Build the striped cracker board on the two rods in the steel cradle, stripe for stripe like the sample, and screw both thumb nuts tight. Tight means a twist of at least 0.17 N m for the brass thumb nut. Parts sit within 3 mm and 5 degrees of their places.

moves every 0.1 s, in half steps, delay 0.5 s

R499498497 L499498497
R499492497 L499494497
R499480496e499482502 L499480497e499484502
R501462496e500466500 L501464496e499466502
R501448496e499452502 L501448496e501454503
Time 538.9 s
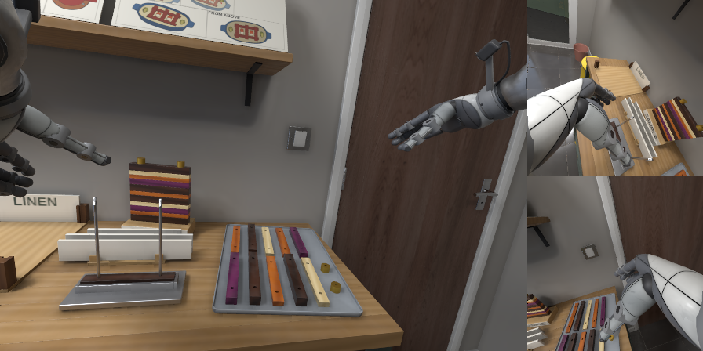C513 R579508386430567526530495595104t509490633i525612635m507613635r489613631e662538325 L431526338521559578594467499104t509510633i525388635m507387635r489387631e386497239

R499450496e499452502 L499450496e501458503
R499454497e499456502 L499454497e499460502
R499456497e499458502 L499458497e499460504
R499456497e499460502 L499458497e499458504
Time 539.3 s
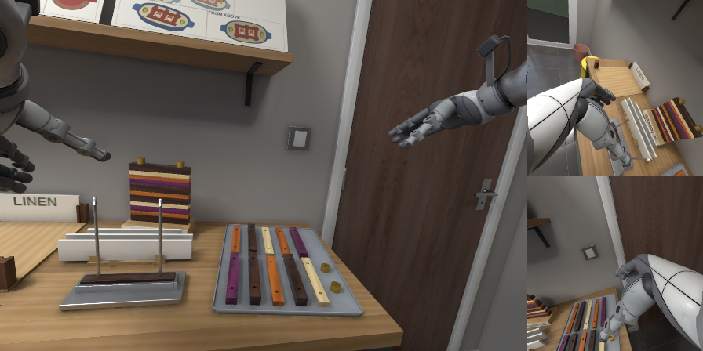C513 R579504386430567526530495595104t509490633i525612635m507613635r489613631e662534325 L431522338521559578594467499104t509510633i525388635m507387635r489387631e386493239

R501464496e500466500 L499464497e499458502
R501478496 L501478496e497474501
L501492496
hold
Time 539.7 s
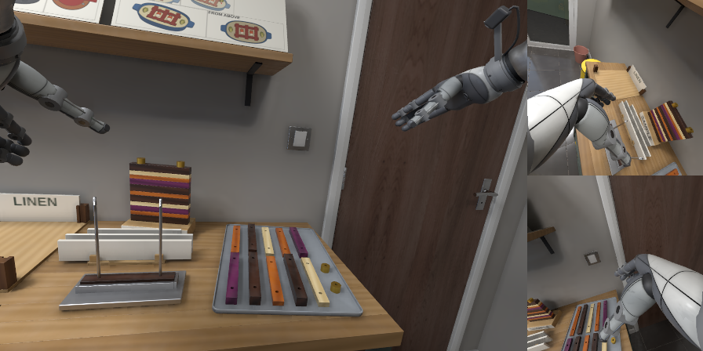C513 R579495386430567526530495595104t509490633i525612635m507613635r489613631e662526325 L431514338521559578594467499104t509510633i525388635m507387635r489387631e386486239

hold
hold
hold
R499498496 B500499506
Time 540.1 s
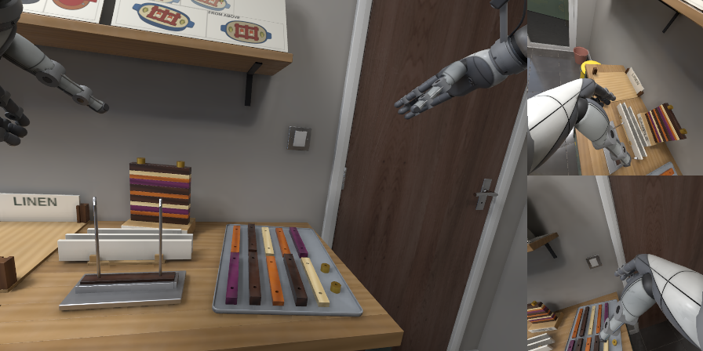C513 R579489386430567526530495595104t509490633i525612635m507613635r489613631e663519325 L432508338521559578594467499104t509510633i525388635m507387635r489387631e386478239

B498495518
B497491535
B496487550
B496485561
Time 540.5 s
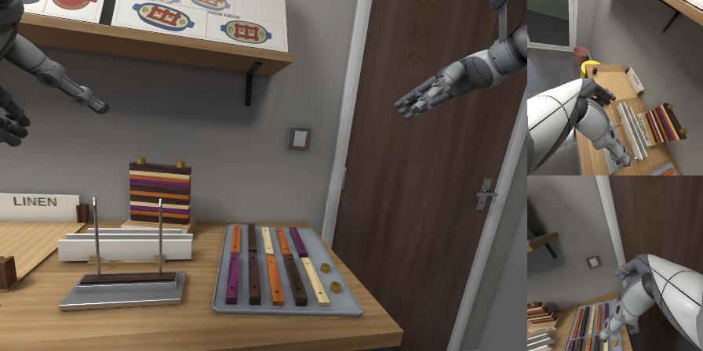C513 R579489386430567526530495595104t509490633i525612635m507613635r489613631e663519325 L431508338521559578594467499104t509510633i525388635m507387635r489387631e386478239

B495482569
B495482572
B495482571
B495484565
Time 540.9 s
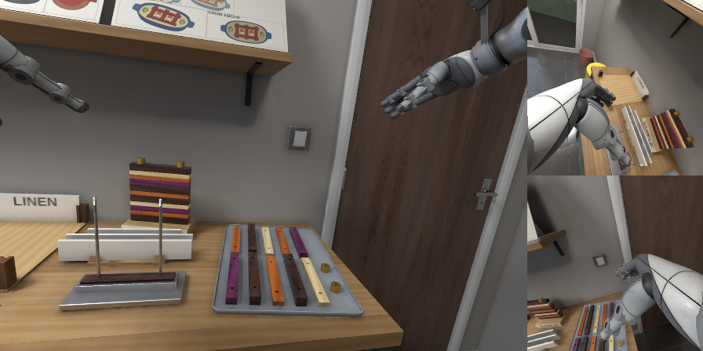C513 R567489389428567520522495597104t509490633i525612635m507613635r489613631e657519336 L425508328514559580594467508104t509510633i525388635m507387635r489387631e389478226

B496486555
B497490540
B498494523
hold
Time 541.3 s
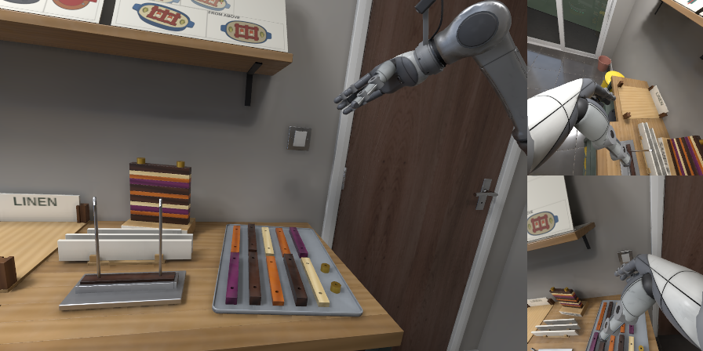C513 R542489393426567505502495600104t509490633i525612635m507613635r489613631e640519359 L415508305498559581590467527104t509510633i525388635m507387635r489387631e399478197

hold
hold
hold
R500500494499500501500
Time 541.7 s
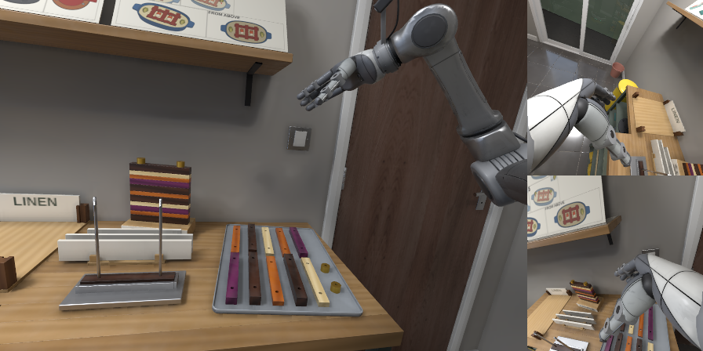C513 R526489393426567496490495599104t509490633i525612635m507613635r489613631e627519371 L411508290488559580587467537104t509510633i525388635m507387635r489387631e408478181

R495504488493496505500e505500497
R487510475484494509500e516492491
R479514463471492514500e521492489
R475518450460490521500e529490483
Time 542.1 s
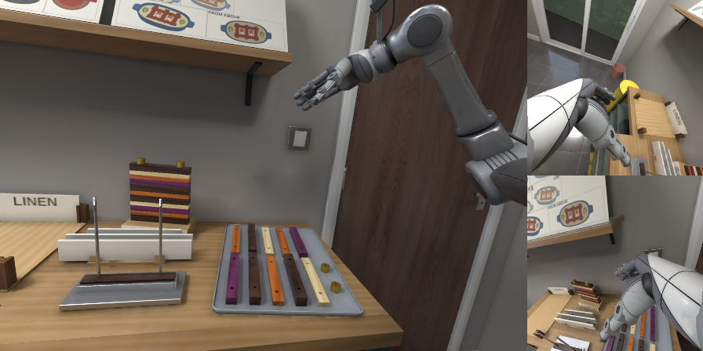C513 R526489393426567495489495599104t509490633i525612635m507613635r489613631e627519371 L410508290488559580586467538104t509510633i525388635m507387635r489387631e409478181

R471518442448488526500e533484478
R470514438431492529500e537482477
R471508442414498533500e540476474
R472500456400506537500e541472469
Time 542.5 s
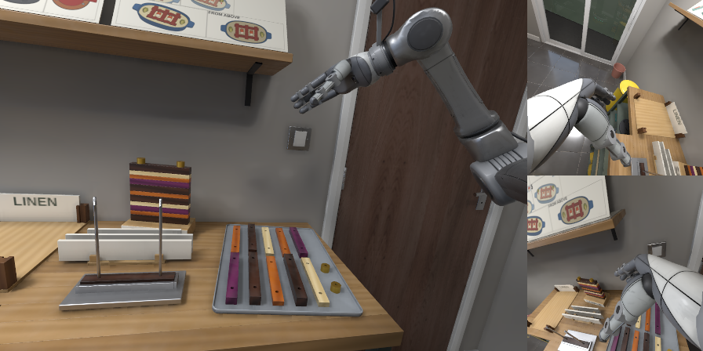C513 R523491388422561486486505599104t509490633i525612635m507613635r489613631e630518369 L411508290488559580587467538104t509510633i525388635m507387635r489387631e409478181

R476494479386516538500e538468470
R479492511375528535500e530462473
R484500550366542533500e527454473
R492522590363556530500e521454476
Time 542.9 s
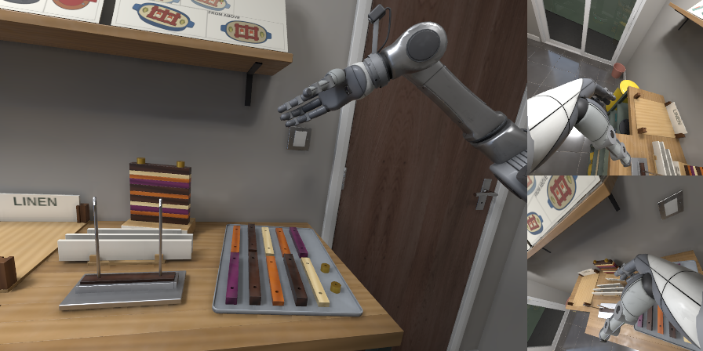C513 R517494377415537462477539589104t509490633i525612635m507613635r489613631e636516366 L411508290488559580586467538104t509510633i525388635m507387635r489387631e409479181

R507554624361570526500e513450479
R527588647364580523500e506448484
R551624653374588519500e499450489
R578654644385594512500
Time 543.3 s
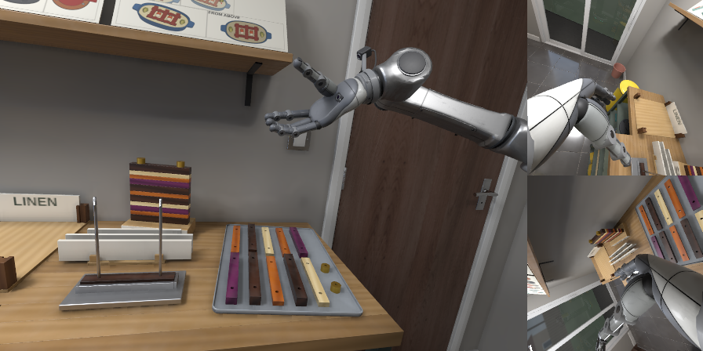C513 R511490377406475476469591528104t509490633i525612635m507613635r489613631e645506358 L411508290488559580586467538104t509510633i525388635m507387635r489387631e409478181

R602672623396598506500
R619672595411596501500
R627664565426590499500
R625644537440582495500
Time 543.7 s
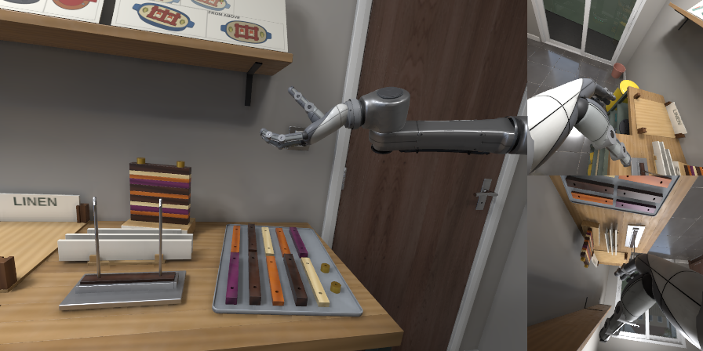C513 R516507409420474555449578463104t509490633i525612635m506613635r489613631e646496355 L411508290488559580586467538104t509510633i525388635m507387635r489387631e409478181

R613616518456570493500
R592588505467554492500
R564556498478536494500
R534526495490518496500
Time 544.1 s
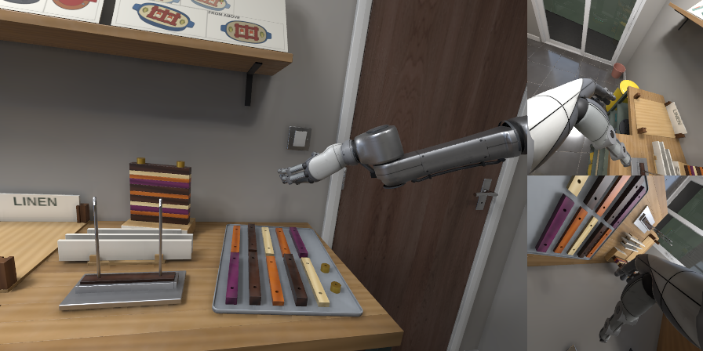C513 R540544432473524593421549464104t509490633i525612635m506613635r489613631e644489354 L411508290488559580586467538104t509510633i525388635m507387635r489387631e409478181

R512506495497508497500
hold
hold
hold
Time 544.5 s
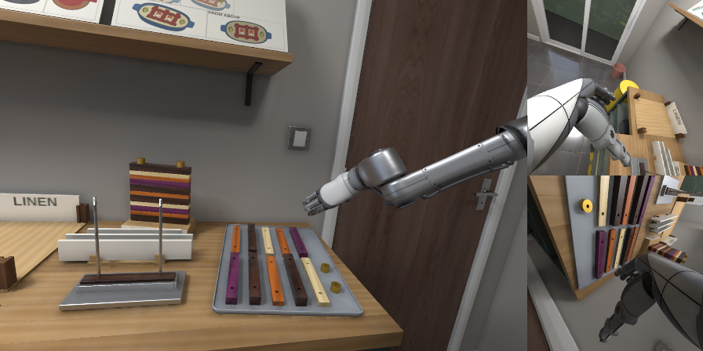C513 R560564435508546588413546484104t509490633i525612635m506613635r489613631e642487355 L411508290488559580586467538104t509510633i525388635m507387635r489387631e409478181

hold
R501494496
R501492496
R501492496
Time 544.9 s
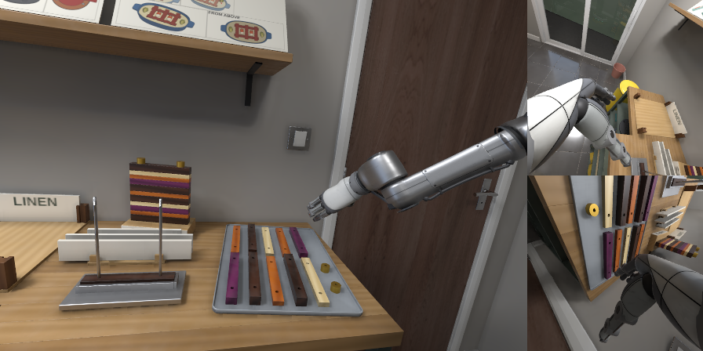C513 R563566435514548587413547488104t509490633i525612635m506613635r489613631e642486355 L411508290488559580586467538104t509510633i525388635m507387635r489387631e409478181

hold
R501496496
hold
hold
R503496497
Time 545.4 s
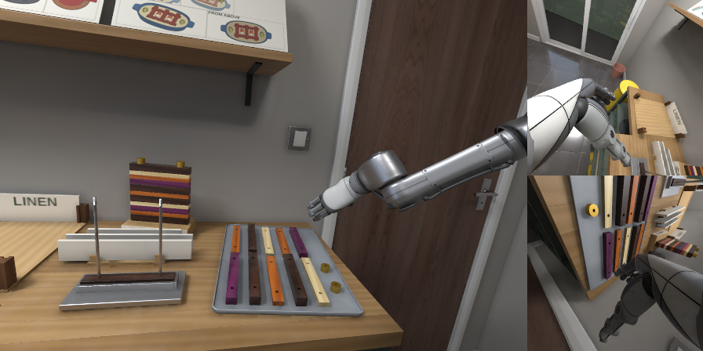C513 R563566435514548587413547488104t509490633i525612635m506613635r489613631e642486355 L411508290488559580586467538104t509510633i525388635m507387635r489387631e409478181

Re507512501
Re517532499
Re524550497
Re529564494
Re531580493
Re525594493
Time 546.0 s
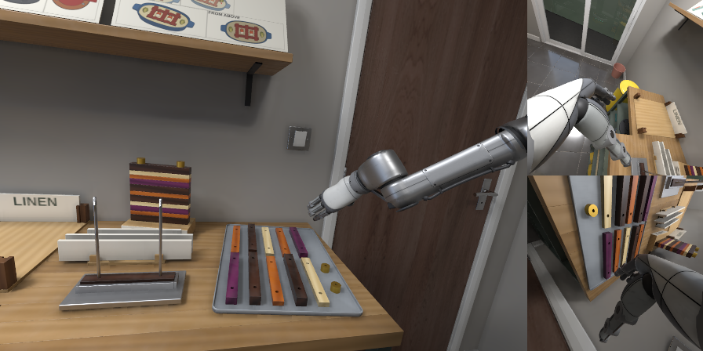C513 R563566434514548587413547488104t509490633i525612635m506613635r489613631e643488355 L411508290488559580586467538104t509510633i525388635m507387635r489387631e409478181

Re519602493
R501498496500500500500e509610492
Re502616491 Le499500501
Re494622489
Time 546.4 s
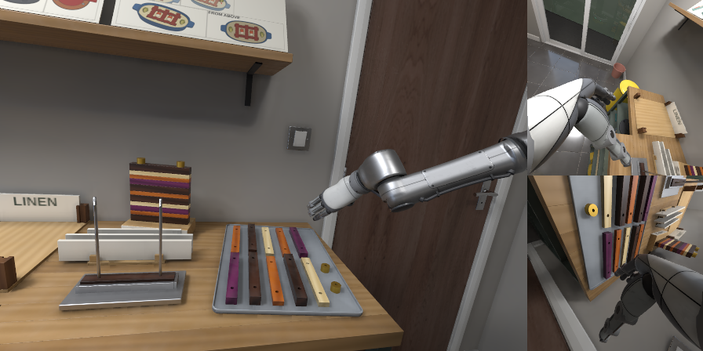C513 R563566435514548587413547487104t509490633i525612635m506613635r489613631e649501354 L411508290488559580587467538104t509510633i525388635m507387635r489387631e409478181

Re480628490
Re468622490
Re468592493
R500498497
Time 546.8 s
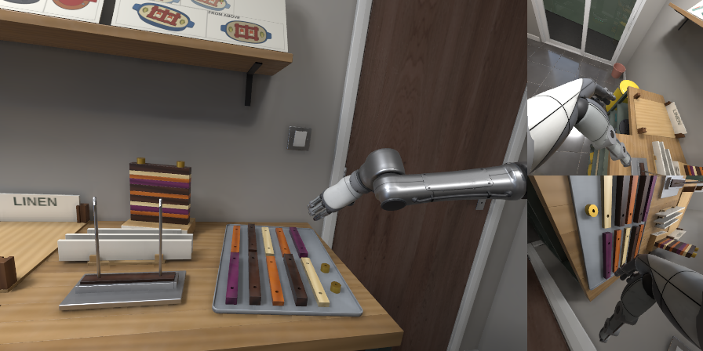C513 R563565434513549586413547487104t509490633i525612635m506613635r489613631e652523351 L411508290488559580587467538104t509510633i525388635m507387635r489387631e408478181

hold
hold
R500496497500500500500
R500496497499500501500t500501500i500498500m500498500r500498500
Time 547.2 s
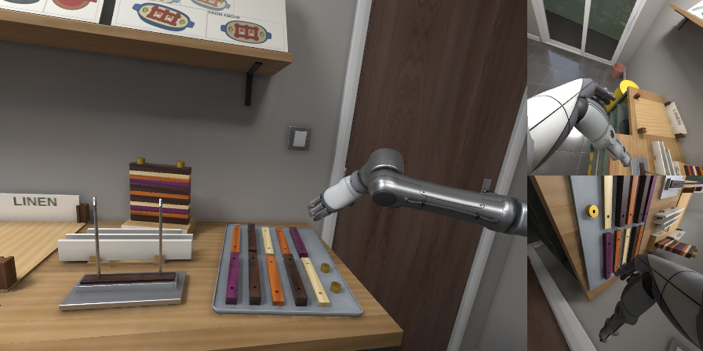C513 R563566434513549586413547487104t509490633i525612635m506613635r489613631e647546349 L411508290488559580586467538104t509510633i525388635m507387635r489387631e409478181

R500494494495498506500t501505501i500495501m500495500r500495500
R501492493488494513500t501508501i500492500m500492500r500492500
R501488490481490521500t502510500i500491500m500490500r500490500
R501486490477490525500t502510500i500490500m500489500r500489500
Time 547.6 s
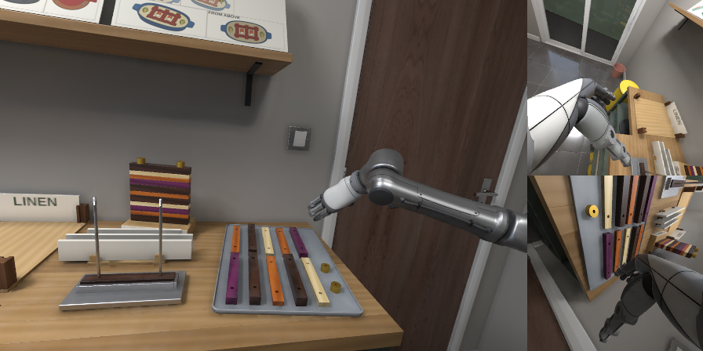C513 R563566434513548587413547487104t509490633i525612635m506613635r489613631e647547349 L411508290488559580586467538104t509510633i525388635m507387635r489387631e409478181

R499486489475490526500t502510500i500490500m500489500r500489500
R498486490475488526500t502510500i500489500m500489500r500489500
R498486490476488527500t502510500i500489500m500489500r500489500
R498486490476490527500t502510500i500489500m500489500r500489500
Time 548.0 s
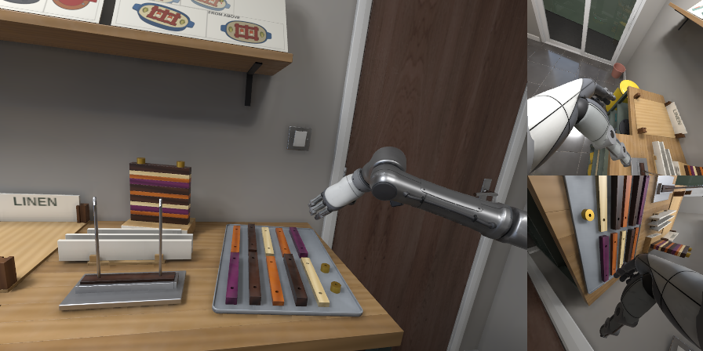C513 R562565433506556583410538480089t510498634i525603636m506605635r489605631e649545348 L411508290488559580586467538104t509510633i525388635m507387635r489387631e409478181

R498486490473490527500t502510500i500489500m500489500r500489500
R498486490473488527500t502510500i500489500m500489500r500489500
R498488490476488527500t501509500i500495500m500495500r500495500
R500488492476488527500t500502500i500496500m500496500r500496500
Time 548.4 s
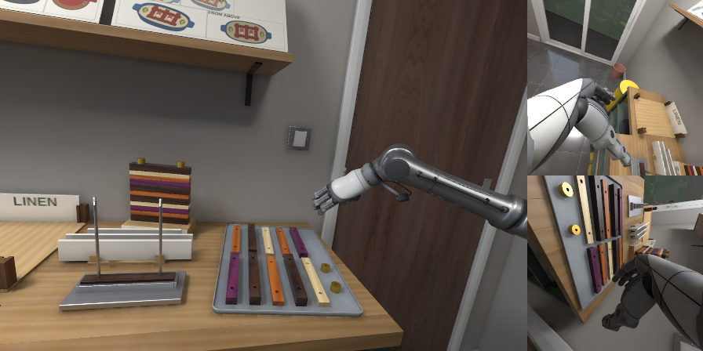C513 R561563431487569571407516468063t512511634i525590636m506591635r489591631e650544347 L411508290488559580586467538104t509510633i525388635m507387635r489387631e409478181

R500488492475488526500t500502500
R498490490476490524500i500497500
R498492490483492519500t500508499i500495499m500497499
R500494494489496512500t500502500i500501500m500499500
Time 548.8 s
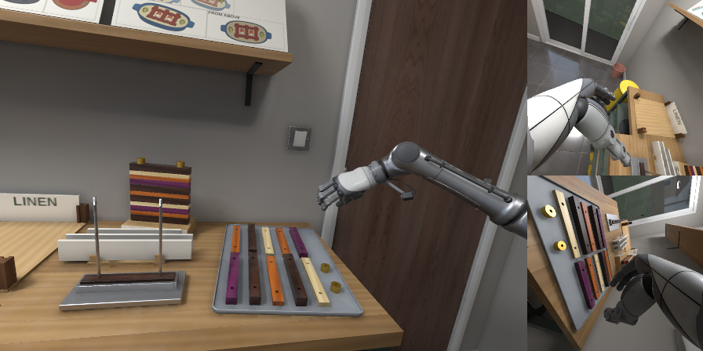C513 R560561429468576556409491460038t514523634i525577636m506578635r489578631e649547347 L411508290488559580587467538104t509510633i525388635m507387635r489387631e409478181

R500494494495498506500i500502500
R501496496496498504500
R500496497497498503500m500501500
hold
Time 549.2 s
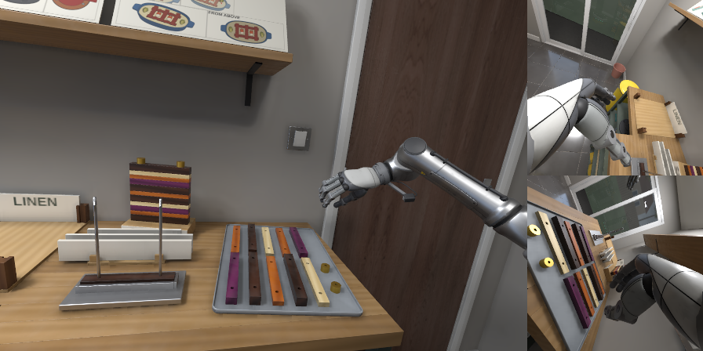C513 R559559427451577541415469457033t514526634i525574635m506576635r489576631e645552348 L411508290488559580586467538104t509510633i525388635m507387635r489387631e409478181

R500498497499500501500
hold
hold
hold
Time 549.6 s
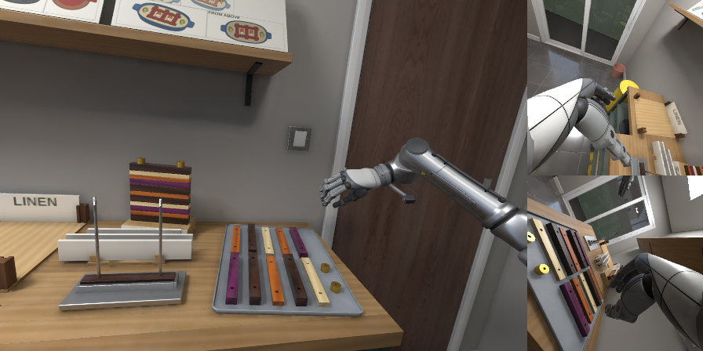C513 R559559426448576538417465457033t515526634i525576635m506575635r489576631e644553348 L411508290488559580587467538104t509510633i525388635m507387635r489387631e409478181

hold
hold
R498498496
hold
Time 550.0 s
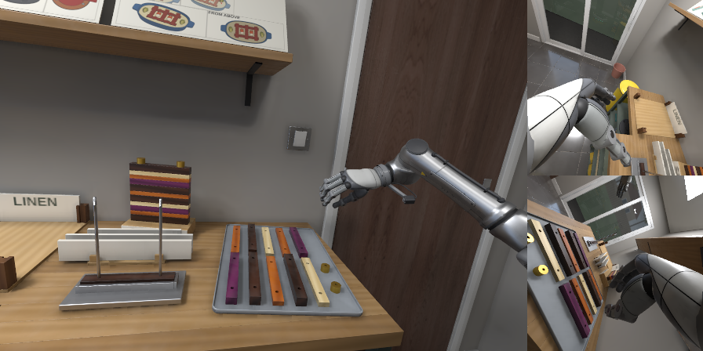C513 R559559426447576537417464457033t515526634i525576635m506576635r489576631e644553348 L411508290488559580586467538104t509510633i525388635m507387635r489387631e409478181

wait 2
R477504498493502493500r500498500
R452512500485506487500t500505499i500497499m500499499
R424522502481508483500t500501500i500499500m500499500r500499500
R404530500479508481500t500503500i500499500
R394532502479510479500t500507499i500496500m500498500
R394532502479510479500t500499500i500499500m500499500
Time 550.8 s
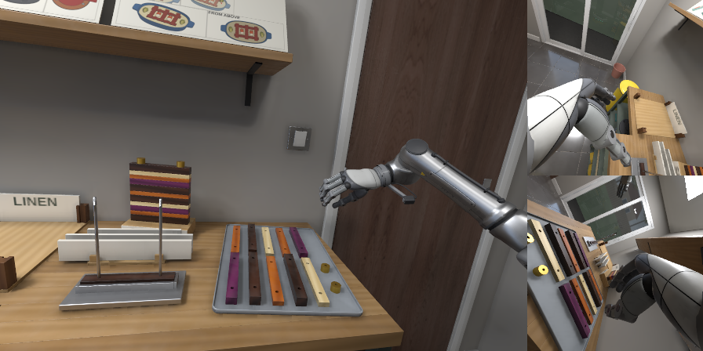C513 R558559426447577537417464457033t515526634i525576635m506576635r489576631e643552349 L411508290488559580587467538104t509510633i525388635m507387635r489387631e409478181

R394532502476512479500
R392534500476512479500
R394534502478510480500
R394536502479510481500
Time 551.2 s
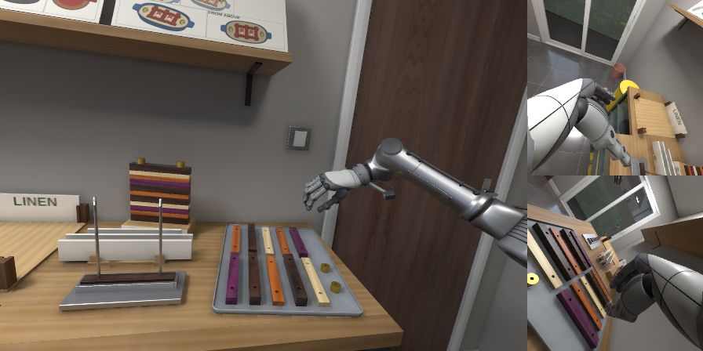C513 R545564427458586528412468465030t515528634i525574635m506575635r489575631e638548356 L411508290488559580586467538104t509510633i525388635m507387635r489387631e409478181

R392536500482508484500
R395536500485508484500
R401536500482510481500
R412534499480510480500
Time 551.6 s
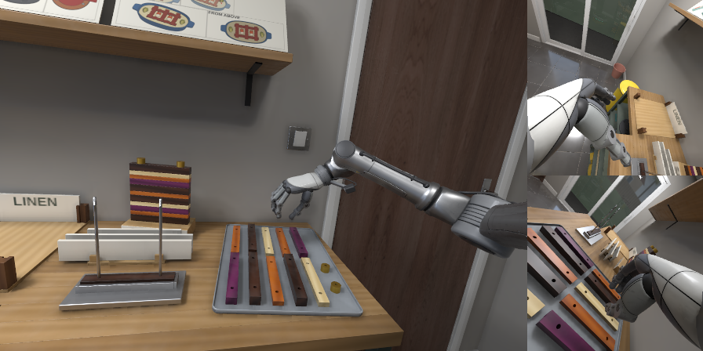C513 R521573427476596513405479478030t515528634i525573635m506574635r489575631e615546371 L411508290488559580586467538104t509510633i525388635m507387635r489387631e409478181

R442526499485508484500
R474516499491506489500
R496510499494504495500
R499506499497502497500
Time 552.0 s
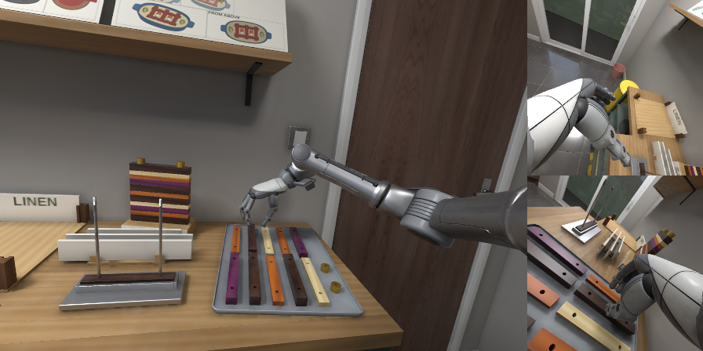C513 R500582428489599500402489486030t515527634i525573635m506574635r489575631e591547377 L411508290488559580586467538104t509510633i525388635m507387635r489387631e409478181

hold
R499502499499500499500
hold
hold
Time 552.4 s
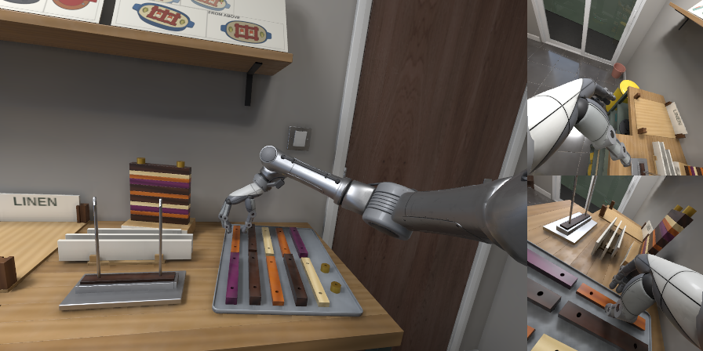C513 R490587428499599490400498492030t515527634i525573635m506574635r489575631e579546378 L410508290488559580586467538104t509510633i525388635m507387635r489387631e409478181

hold
hold
hold
R501498499
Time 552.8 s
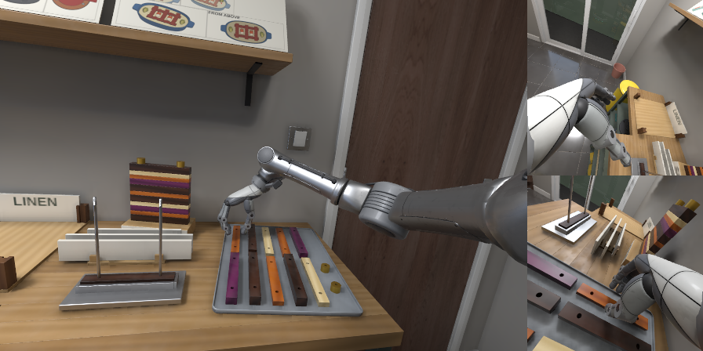C513 R489588428501599487400500492030t515527634i525573635m506574635r489575631e576545378 L410508289488559580586467538104t509510633i525388635m507387635r489387631e409478181

R503498500
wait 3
R501514499
R503528500
R501536499
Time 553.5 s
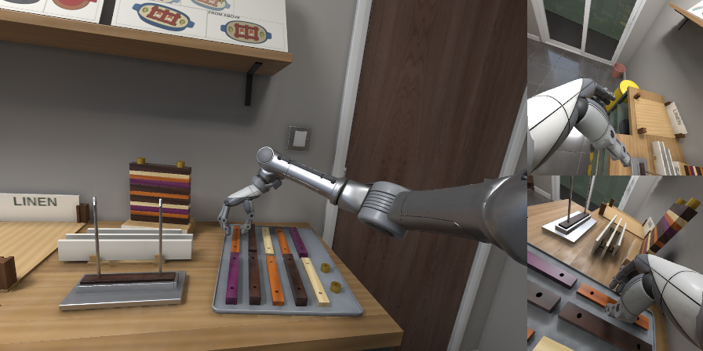C513 R490588428501599488400500492030t515527634i525573635m506574635r489575631e576545378 L410508290488559580586467538104t509510633i525388635m507387635r489387631e409478181

R501530499
R501518499501502499500
R501504499
Rm500500501
Ri500499500r500498500
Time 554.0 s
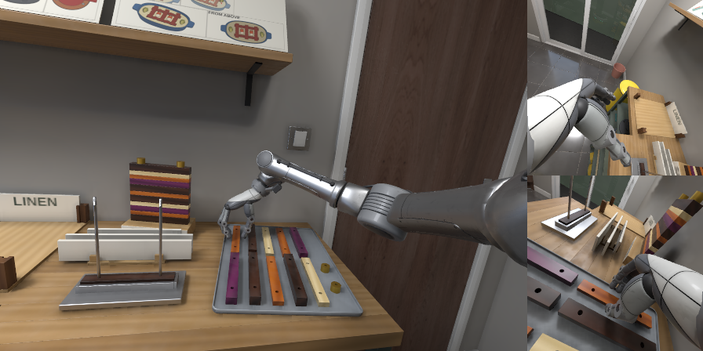C513 R490592428501599488400500492030t515527634i525573635m506574635r489575631e576547378 L410508289488559580586467538104t509510633i525388635m507387635r489387631e409478181

Rt501504500i500496500m500496500r500495500
Rm500496500
Ri500496500r500495500
Rt500503501i500496500m500497501r500496500
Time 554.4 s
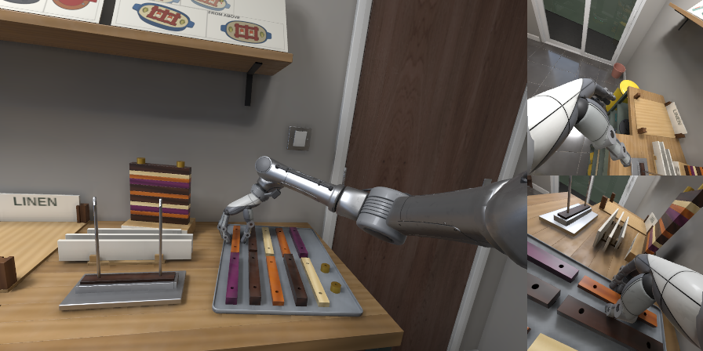C513 R490595428501599488400500493030t515527634i525573635m506574635r489575631e575548377 L410508289488559580586467538104t509510633i525388635m507387635r489387631e409478181

Rt500498500i500496500m500497501
Ri500501500m500496501r500499500
Rt501512496i499495498m500499499r500498499
Rt503526492i498488496m500497498r500496499
Rt504532488i498484494m500495497
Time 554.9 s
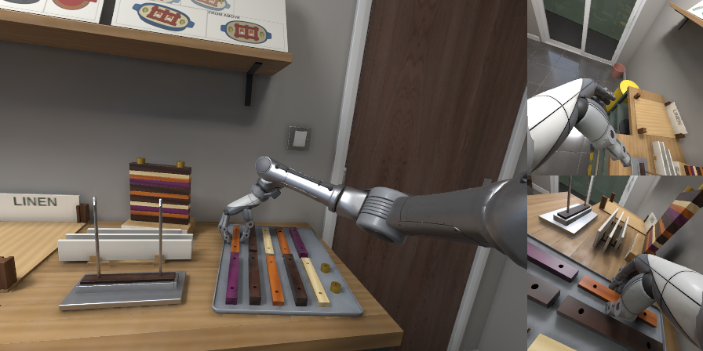C513 R489595428501599488400500493023t515531634i525569635m506570634r489569631e575548377 L410508289488559580586467538104t509510633i525388635m507387635r489387631e409478181

Rt503531488i498483493m500493497r500495499
Rt503530488i498482493
Rt503529489i498482494r500494498
Rt503528490i499483495
